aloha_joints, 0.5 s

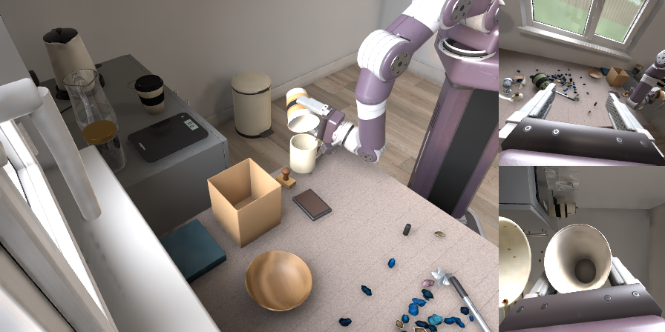R joints 52 76 33 85 68 -106 92, 124 -593 170, -45 -88 18, 24 7 97, 75. L joints 0 -4 61 113 -61 -68 -164, 398 8 338, 51 -81 -29, -82 -56 10, 94. Torso joints 785. Camera 1016 -577 781, -72 -14 -68, -15 99 -5
[0.006, -0.074, 1.069, 1.965, -1.071, -1.184, -2.866, 1.00, 0.905, 1.322, 0.575, 1.478, 1.188, -1.842, 1.605, 0.80, 0.785]

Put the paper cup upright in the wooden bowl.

[0.009, -0.086, 1.104, 1.940, -1.074, -1.183, -2.863, 1.00, 0.833, 0.968, 0.535, 1.794, 1.141, -1.517, 1.821, 0.79, 0.788]
